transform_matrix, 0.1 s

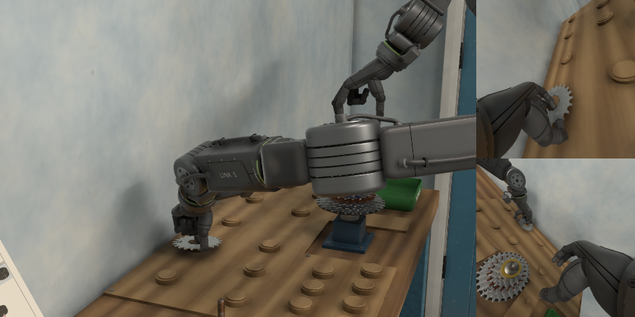R 413 -54 219, 0 0 -100, 99 11 0, 50, tips 13 8 105, 20 70 105, 5 71 105, -8 34 56, -18 33 50. L 643 170 13, -2 3 -100, -61 79 3, 13, tips 15 -22 91, 15 -56 93, 6 -38 53, -8 -36 47, -18 -35 43. Base. Camera 155 1147 498, 37 -88 -28, -92 -39 -1
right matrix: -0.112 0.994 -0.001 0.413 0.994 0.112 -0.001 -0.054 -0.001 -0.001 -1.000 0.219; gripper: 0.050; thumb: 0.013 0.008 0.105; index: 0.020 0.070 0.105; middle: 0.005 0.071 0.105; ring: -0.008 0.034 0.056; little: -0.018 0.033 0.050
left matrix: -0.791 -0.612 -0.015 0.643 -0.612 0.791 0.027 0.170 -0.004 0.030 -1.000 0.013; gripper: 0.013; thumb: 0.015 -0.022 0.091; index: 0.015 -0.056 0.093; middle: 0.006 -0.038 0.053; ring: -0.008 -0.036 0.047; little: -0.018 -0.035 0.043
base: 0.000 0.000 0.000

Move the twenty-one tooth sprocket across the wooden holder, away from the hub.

right matrix: -0.112 0.994 -0.001 0.413 0.994 0.112 -0.002 -0.054 -0.002 -0.001 -1.000 0.219; thumb: 0.013 0.007 0.105; little: -0.018 0.033 0.051
left matrix: -0.791 -0.612 -0.015 0.643 -0.612 0.790 0.027 0.172 -0.005 0.030 -1.000 0.013; gripper: 0.011; thumb: 0.015 -0.022 0.090; index: 0.015 -0.055 0.093; middle: 0.006 -0.037 0.053; ring: -0.009 -0.035 0.047
